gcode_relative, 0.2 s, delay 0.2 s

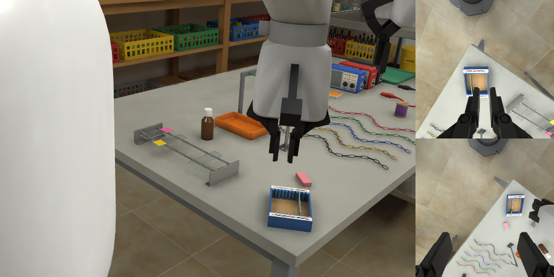R 461 -37 289, 0 0 -100, 0 100 0, 89. L 466 121 156, -1 0 -100, -2 100 0, 14. Camera -117 127 419, 89 17 -41, 20 -98 4

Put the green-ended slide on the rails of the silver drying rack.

T1 G91 G1 X0.2 Y-0.3 Z0.0
T2 G91 G1 X12.3 Y-10.1 Z-24.2
